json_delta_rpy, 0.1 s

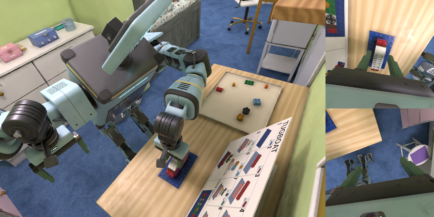R 301 -379 224, 0 0 -100, 0 -100 0, 110. L 498 -122 92, 0 0 -100, -99 -11 0, 48. Base. Camera 743 -357 718, -52 47 -71, 75 66 -11

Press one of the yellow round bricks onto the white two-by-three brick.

{"left": {"position": {"x": 3.8, "y": 17.9, "z": 5.9}, "grip": 0.44}}
